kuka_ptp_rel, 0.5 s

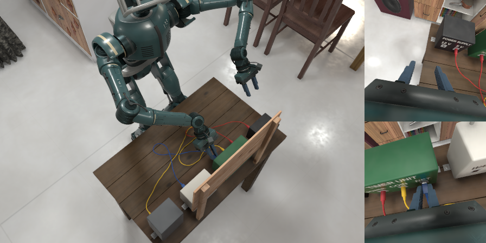R joints 90 25 -113 81 -127 52 78, 640 -124 855, 62 -1 -78, -1 -100 0, 14. L joints 102 54 -114 112 -124 58 71, 546 243 923, 60 0 -80, 0 -100 0, 50. Torso joints 362. Base. Camera 985 -654 2246, -36 34 -87, 69 73 0

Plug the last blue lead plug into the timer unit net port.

R: PTP_REL {A1 -0.83, A2 -1.28, A3 0.27, A4 -4.08, A5 -0.43, A6 -1.59, A7 -1.40}
R: GRIP(0.0)
L: PTP_REL {A1 -0.14, A2 -0.24, A3 -0.02, A4 -0.44, A5 0.16, A6 -0.17, A7 -0.17}
SET_base({forward -0.4, left 0.0, turn_left -0.01})
